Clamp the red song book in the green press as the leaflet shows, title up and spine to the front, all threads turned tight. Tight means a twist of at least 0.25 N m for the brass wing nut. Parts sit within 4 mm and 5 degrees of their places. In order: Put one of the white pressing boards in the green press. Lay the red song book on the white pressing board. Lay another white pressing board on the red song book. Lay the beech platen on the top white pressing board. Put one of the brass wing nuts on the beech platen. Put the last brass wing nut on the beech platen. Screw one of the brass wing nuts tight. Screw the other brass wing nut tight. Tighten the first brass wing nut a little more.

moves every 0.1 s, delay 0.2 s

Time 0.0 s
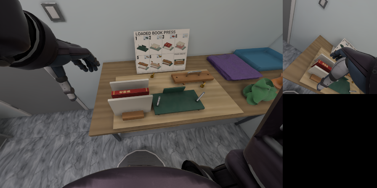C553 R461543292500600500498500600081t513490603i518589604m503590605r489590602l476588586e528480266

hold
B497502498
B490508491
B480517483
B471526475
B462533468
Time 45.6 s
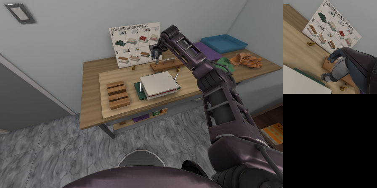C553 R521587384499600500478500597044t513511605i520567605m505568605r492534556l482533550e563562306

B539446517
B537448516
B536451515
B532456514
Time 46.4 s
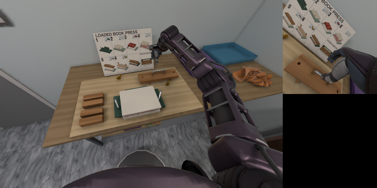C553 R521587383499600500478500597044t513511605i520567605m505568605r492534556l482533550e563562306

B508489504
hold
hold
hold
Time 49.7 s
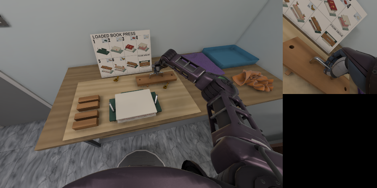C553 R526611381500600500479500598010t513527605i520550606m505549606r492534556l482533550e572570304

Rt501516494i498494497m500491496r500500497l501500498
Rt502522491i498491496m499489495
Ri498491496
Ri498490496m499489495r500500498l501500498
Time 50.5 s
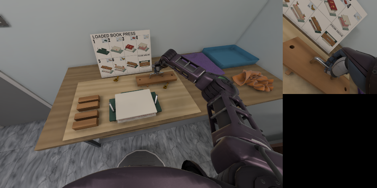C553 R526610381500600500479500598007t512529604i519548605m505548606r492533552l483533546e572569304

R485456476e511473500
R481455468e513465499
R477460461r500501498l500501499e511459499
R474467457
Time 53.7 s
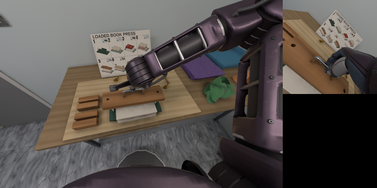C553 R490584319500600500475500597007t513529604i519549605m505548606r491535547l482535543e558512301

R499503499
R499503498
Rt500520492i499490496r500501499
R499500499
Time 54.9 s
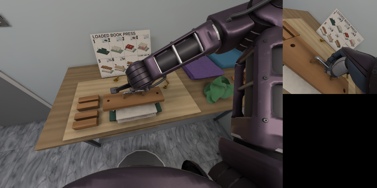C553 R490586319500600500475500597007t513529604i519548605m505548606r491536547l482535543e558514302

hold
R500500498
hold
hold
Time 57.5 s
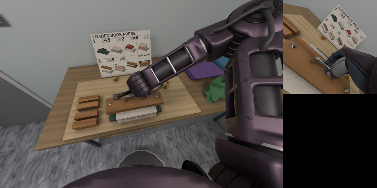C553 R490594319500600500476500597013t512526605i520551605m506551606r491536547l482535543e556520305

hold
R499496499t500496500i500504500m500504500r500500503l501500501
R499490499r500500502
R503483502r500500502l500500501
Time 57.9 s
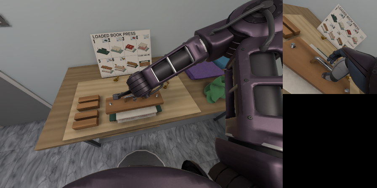C553 R490594319500600500476500597036t512515604i520563605m506564605r492534552l481534546e556520305

R509477507501499499500l500500501e515484488
R518476515l500500501e525486485
R527481523500498500500r500500501l500500501e535493483
R535491529500498500500l500500501
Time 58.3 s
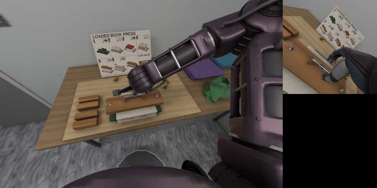C553 R492589320500600500476500597043t512511604i520567605m506567605r492534555l482533548e559516303

R538501532500497500500l500500501
R538512532
R536521531500497500500l501500501
R535526530
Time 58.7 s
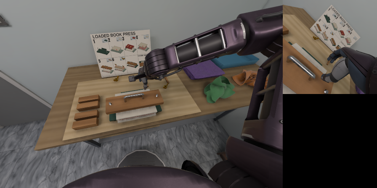C553 R504584331500600500473500596044t512511604i520567605m506567605r492534556l482533549e573516297

R536527530501497499500
R536527530
R535528530500497500500e518527496
R535529530500498500500e516529497
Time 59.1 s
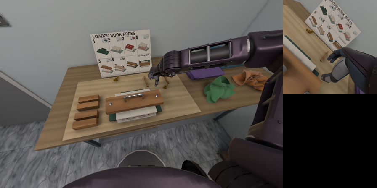C553 R518593343500600500469500595044t512511604i520567605m506567605r492534556l482533550e584525295

R535530530501497500500e513530498
R533529528e509527499
R529528524501498500500
R523524518
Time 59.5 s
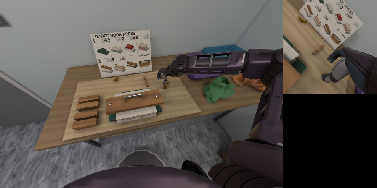C553 R534607357500600500465500594044t512511604i520567605m506567605r492534556l482533550e590539294

R515518512500499500500
R507510506
R501504502
hold
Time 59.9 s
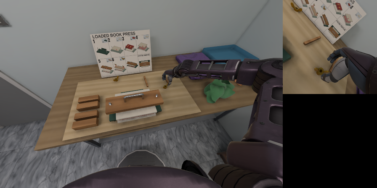C553 R542615363500600500464500593044t512511604i520567605m506567605r492534556l482533550e590543294

hold
hold
R499504497t500505500i500495500m500495500
R498510496
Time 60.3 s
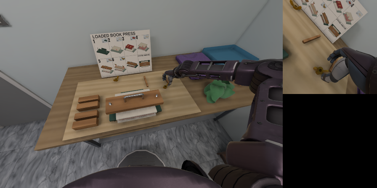C553 R543616364500600500464500593044t512511604i520567605m506567605r492534556l482533550e590544295

R498518495500499499500t500505500i500495500m500495500
R498521496t500504500i500495500m500495500
R499520497t500504500i500495500m500495500
R499514499t500504500i500495500m500495500
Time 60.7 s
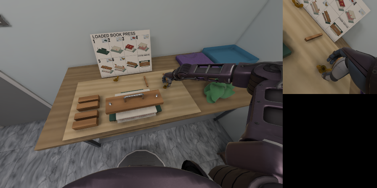C553 R543621363501600500463500593034t512516604i520562605m506562605r492534556l482533550e590546295

R499507499t500504500i500495500m500495500
Rt500504500i500495500m500495500
Rt500505500i500495500m500494500
Rt500505500i500495500m500494500
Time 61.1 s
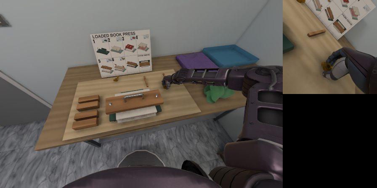C553 R543626363501600500463500593023t512520605i520556605m506556606r492534556l482533550e589550296

Rt500501500i500498500m500499500
Rt501508498i499497499m500497498r500500499
Rt501515496i499495498m499494497r500500497l500500498
Rt502520494i499492497m499491496
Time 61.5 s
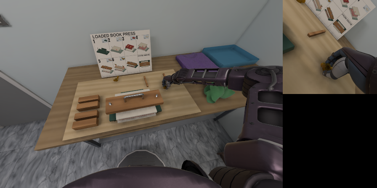C553 R543626363501600500463500593019t512521605i520552606m506553606r492534556l482533550e589550296

Rt502518494
R499496499t502518494i498490497m500490496r500500498l500500498
R499490499r500500498
R497481496r500500498l501500498
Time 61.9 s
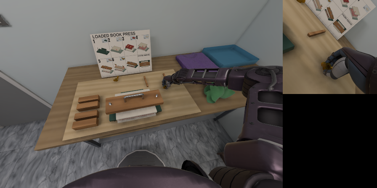C553 R543626363501600500463500593015t513524604i521552605m505552605r492534553l482533548e589550296

R494472491500499500500
R490464484500498500500t501518494r500500498l500501498
R485462476500497500500e510477488
R481464470500497500500
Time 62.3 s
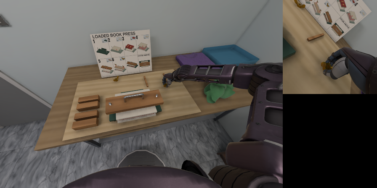C553 R541617360501600500462500592016t513524604i520552605m505552605r492533551l482534545e591545293

R479467465500496500500r500501498l500501498
R477469462500496500500
R477472461499496500500
R475475459499496500500
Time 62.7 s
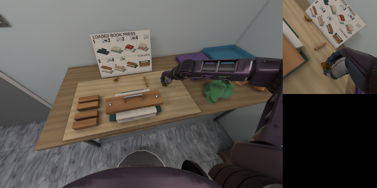C553 R535605349501600501458499591016t513524604i520552605m505552605r492534548l482535543e594539290

R474478458499496500500r500501499
R476485461500496500500e499489497
R480493467500496500500
R485500476
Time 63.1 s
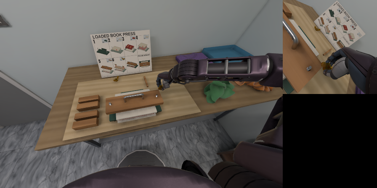C553 R525596333500600501454500589016t513524604i520552605m505552605r492535547l482535543e596534287

R491503486
R495504494
R498502498
hold
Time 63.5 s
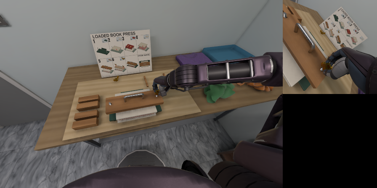C553 R521595325501600501451500587016t513524604i520552605m505552605r492535547l482535543e595532287

hold
R499501500
R499503500
R499505500
R499506500
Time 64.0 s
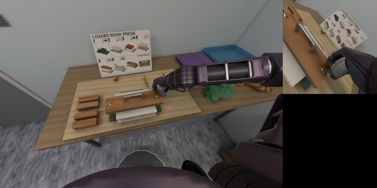C553 R520596325500600501451500587016t513524604i520552605m505552605r492535547l482535543e595533288

R499507500
R499507500
R499507499
R499505499
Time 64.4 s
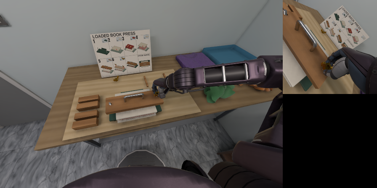C553 R520599325501600500451500587016t513524604i520552605m505552605r492535547l482535543e595535289

R499503499
hold
hold
Rt501513496i499492497m500493497r500501500
R499500499t500505499i500497499m500497499
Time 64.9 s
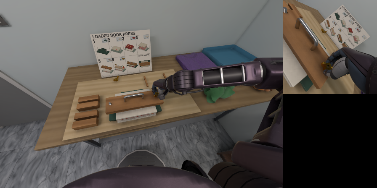C553 R520600325500600501451500587016t512523604i521552605m505552605r492536547l482535543e594536289

Rt500499500i500501500m500501500r500499500
Rt500497500i499504500m500503500r500499500
R499500499t500495500i500505500m500505500
Rt500486500i500516500m500516500r500500503l500499503
Rt500490500i500513500m500515499r500499503
Rm500509500r500499506l500498505
Ri499502500m500502500l500500503
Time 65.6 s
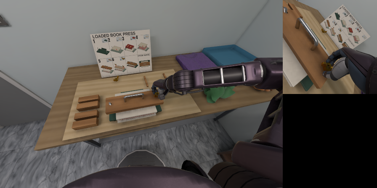C553 R520600325500600500451500587030t512517605i521559606m505559606r492535548l482535543e595536289

Rm500499500r500499503l500500502
R499495500r500500503l501499503
R499489500
R498480505
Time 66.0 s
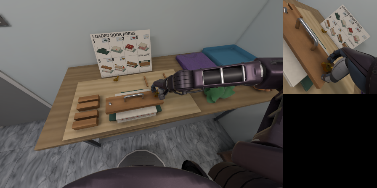C553 R520600325500600500451500587045t512510604i520568606m505568605r492533554l482534548e595535289

R495472511500501500500
R492466522500502500500e488477503
R490466531500503500500e483476507
R488470540500504500500
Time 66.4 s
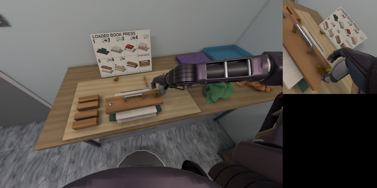C553 R520593327500600500452500587045t512510604i520568606m505568605r492534556l483532550e594532288

R487477544500504500500
R486486548500504500500
R485495550500504500500
R484501551501505500500
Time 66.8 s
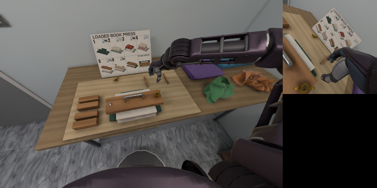C553 R515581344500600500456500590045t512510604i520568606m505568605r492534556l483532550e583524294

R484503552501505500500
R484505552501504500500
R484506553501504500500
R485507551501504500500
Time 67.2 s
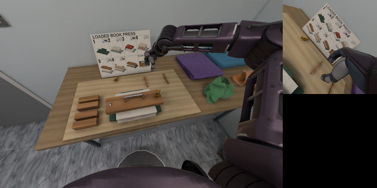C553 R510581362500600499461501592045t512510604i520568606m505568605r492534556l483532550e573526301

R486508548501504500500
R488507540501504500500
R491506529501503500500
R495503517
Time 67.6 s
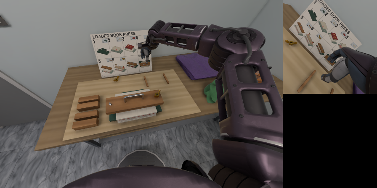C553 R504583382500600499466501594045t512510604i520568606m505568605r492534556l483532550e557534310

hold
hold
hold
R499500499 B500501502
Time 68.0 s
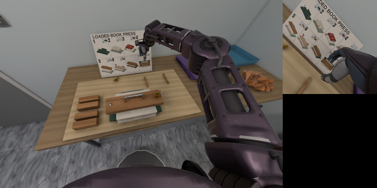C553 R502585390500600499468501595045t512510604i520568606m505568605r492534556l483532550e547539312

B498509513
B495520530
B492531546
B491536554
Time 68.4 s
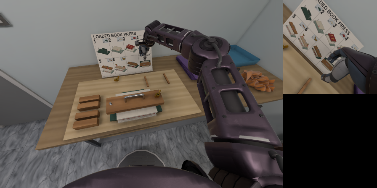C553 R502585391499600500468500595045t512510604i520568606m505568605r492534556l483532550e545539312

B492535550
B494527539
B497513520
hold
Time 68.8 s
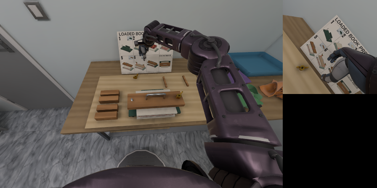C553 R502585390500600500468500595045t512510604i520568606m505568605r492534556l483532550e547539312

hold
hold
hold
hold
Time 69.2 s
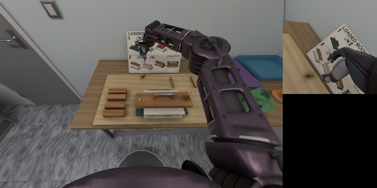C553 R502585391500600500468500595045t512510604i520568606m505568605r492534556l483532550e546539312

hold
hold
R499506499
R499514499
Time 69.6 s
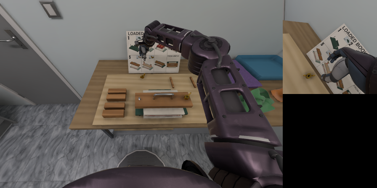C553 R502585391500600500468500595045t512510604i520568606m505568605r492534556l483532550e547539312

R498526498
R499534498
R499542498
R499545499
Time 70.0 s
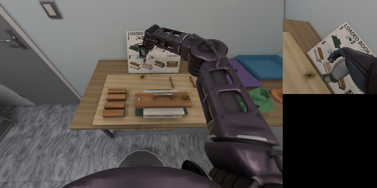C553 R502590390500600500468500595045t512510604i520568606m505568605r492534556l483532550e547541313

R498544499
R498539498501501500500
R498529498
R499518498
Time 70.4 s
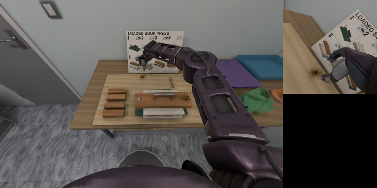C553 R502608390500600499468500595045t512510604i520568606m505568605r492534556l483532550e546550313

R499508499
hold
R499500499
hold
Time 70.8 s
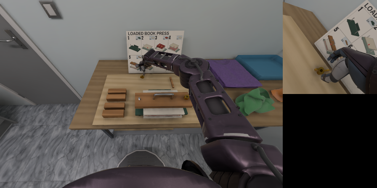C553 R502616390500600500469500595045t512510604i520568606m505568605r492534556l483532550e545555313

hold
R500505499t500505500i500495500m500495500
R500511498500500499500
R500518498t500505500i500495500m500495500
R499520498t500504500i500494500m500495500
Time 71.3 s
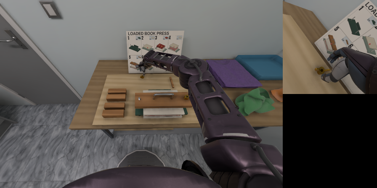C553 R502618390500600500469500595040t512512605i520566606m505565605r492534556l483532550e545556313

R499519498t500504500i500494500m500495500
R499514498t500504500i500494500m500495500
R499508499t500504500i500494500m500495500
Rt500504500i500494500m500495500
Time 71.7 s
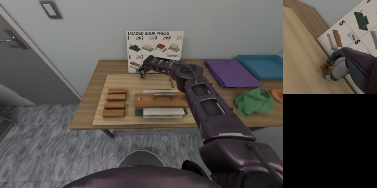C553 R502625390500600500469500595029t512518605i520559606m505559605r492534556l483532550e543560313

Rt500505500i500494500m500495500
Rt500505500i500493500m500495500
Rt501500500i500499499m500495500
Rt501504499i500496499m500499499
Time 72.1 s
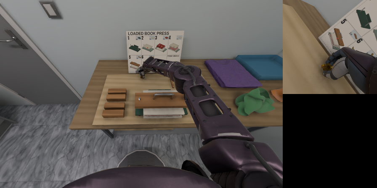C553 R502627390500600500469500595019t512521605i520553606m505553605r492534556l483532550e542562313

Rt501512497i499494498m500497498r499500498l500501499
Rt501519495i499491497m500495497l500500498
Rt501515496i499492497r500500497
Rl501500498
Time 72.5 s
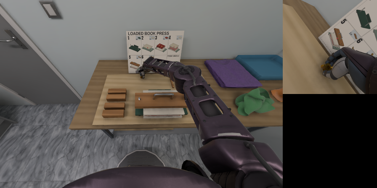C553 R502627390500600500469500595017t512522605i520551606m505552605r492534555l482533550e542562313

Rt502514496i498492497r500500498l501500498
R499495499r500500498
R499489498t502515496m499494498r500500498l500500498
R499481492i498491497r500500498l500500498
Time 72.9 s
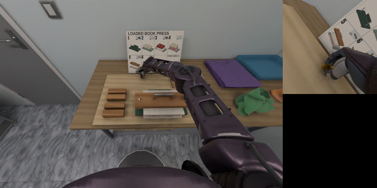C553 R502627390500600500469500595016t512523604i521551606m506552605r492533552l483533547e542562313

R498474482r500500498
R497471468t503517495i498490497m500493497r500500498l500500498
R496472455t503518494i498489496r500501498
R496474447l500501499
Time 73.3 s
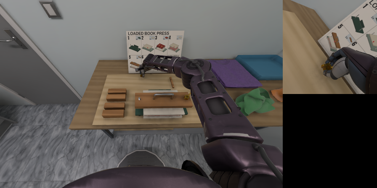C553 R501619385500600501469500595016t512523604i520551606m505552605r492533550l482533545e547556313

R495474444
R495474443m500492496r499501499e525470489
R494473443e520472489
R495472444e516473489
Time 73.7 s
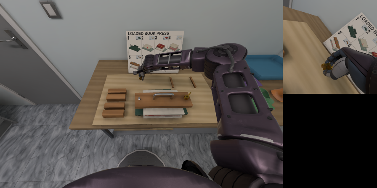C553 R500609366500600501469499595015t513523604i521551606m505552605r492534548l482534544e560542310

R495472444
R495476443m500493497r500501499l500501499
R494481441
R494487445
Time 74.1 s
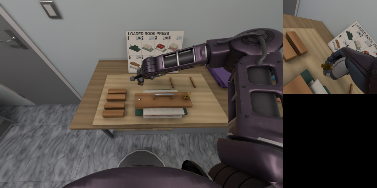C553 R499599344500600501469499595015t513523604i521551605m505552605r491535548l482534544e567532306

R495495452
R496501464e495495500
R497505478
R498505490
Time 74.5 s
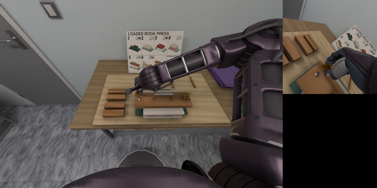C553 R497595324500600501469499595015t513523604i521551605m505552605r491536547l482535543e568527304

hold
hold
hold
R498500499499499497500e493494500
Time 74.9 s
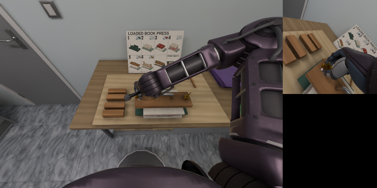C553 R497596320500600500469500595015t513523604i521551605m505552605r491536547l482535543e567527305

R498501499499499494500e485486500
R497503500499500491500e477482501
R497504500499501490500
R498505500499500492500
R499505500
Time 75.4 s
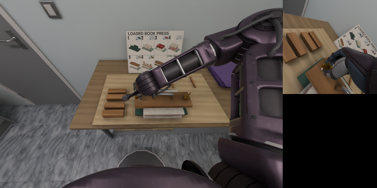C553 R496597320509600499469504595015t513523604i521551605m505552605r491536547l482535543e560522305

R499506500
R499507499
R500507499
R500505499
